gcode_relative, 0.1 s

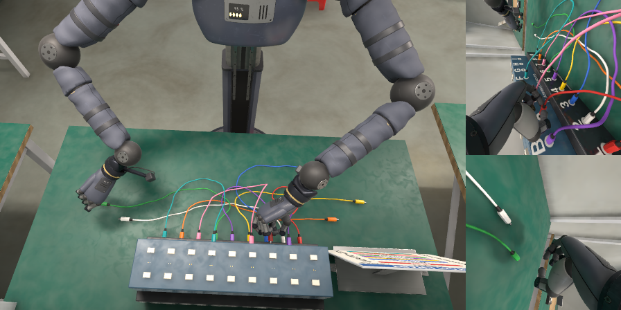R 455 -474 874, -18 -67 -72, 97 -25 0, 9, tips 18 30 106, 18 64 107, 6 43 74, -10 40 66, -21 39 60. L 587 79 925, 67 4 -74, 3 100 8, 2, tips 18 -35 106, 19 -59 107, 6 -46 63, -10 -44 55, -22 -42 50. Base. Camera 791 -37 1760, -49 1 -87, -2 100 2

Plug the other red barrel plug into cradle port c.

T1 G91 G1 X0.0 Y0.0 Z0.0 A0.0 B0.0 C0.0 S9.3
T2 G91 G1 X2.7 Y0.0 Z0.6 A0.0 B0.0 C0.0 S0.4
